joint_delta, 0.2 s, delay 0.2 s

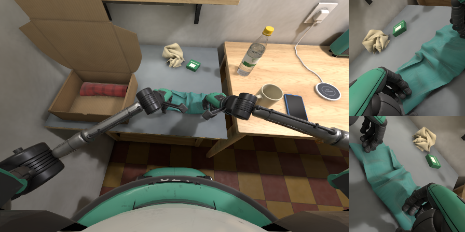R joints 36 60 -64 123 22 -54 52, 419 -152 21, -1 0 -100, 95 31 0, 30, tips 15 24 124, 21 69 125, 4 70 125, -12 70 122, -27 72 110. L joints 30 31 -56 113 9 -72 47, 443 35 19, 0 1 -100, -97 26 0, 32, tips 15 -23 124, 21 -70 125, 4 -70 125, -13 -71 122, -27 -72 109. Torso joints 232. Base. Head 0 55. Camera 129 0 543, 46 0 -89, 0 -100 0

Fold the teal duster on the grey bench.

R497499499498496503501499t500500500i500500500m500500501l499499500 L498499499494498506500499t500500500i500500500m500500500r500500500l500500500
